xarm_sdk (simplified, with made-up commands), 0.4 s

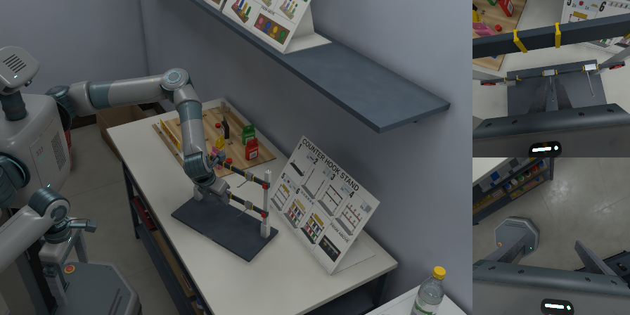R 354 -409 1014, 0 0 -100, 0 -100 0, 128. L 676 87 883, 24 40 -88, 86 -51 0, 20. Base. Camera 876 -1140 1999, -10 80 -60, 99 12 0
right.set_servo_cartesian([353.7, -409.1, 1013.5, -180.0, 0.1, 0.0])
right.set_gripper_position(850)
left.set_servo_cartesian([676.2, 86.5, 883.5, 179.8, -27.9, 59.3])
left.set_gripper_position(135)
base.move(0.0, 0.0, 0.0)

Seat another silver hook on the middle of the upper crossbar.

right.set_servo_cartesian([353.4, -409.2, 1013.6, -180.0, 0.1, 0.0])
left.set_servo_cartesian([670.1, 77.6, 933.3, 179.8, -27.8, 59.3])
